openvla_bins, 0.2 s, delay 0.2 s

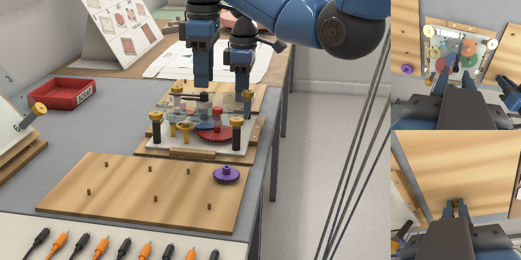R 115 -86 1225, 1 91 41, 22 -40 89, 15. L 17 -105 1005, 1 91 41, 22 -40 89, 34. Base. Camera 440, -1 -91 -40

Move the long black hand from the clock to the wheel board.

128 128 128 128 128 128 97 128 135 132 128 128 128 93 128 128 128
